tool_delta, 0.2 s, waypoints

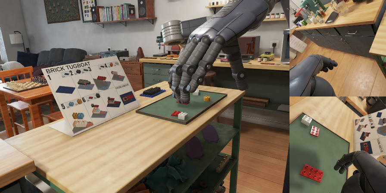R 164 310 1185, -1 100 1, -76 0 -65, 51, tips 15 13 124, 24 80 125, 7 80 125, -10 40 66, -22 39 59. L 105 100 362, 0 100 0, 97 0 26, 96, tips 15 12 123, 21 -106 124, 4 -106 125, -13 -107 122, -28 -104 102. Base. Camera 396, -2 29 96, 100 6 0

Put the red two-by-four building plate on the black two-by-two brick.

R533510506500501485500t500500500i500500500m500500500r500500500l501500500 L500500500500500500500 B500500500
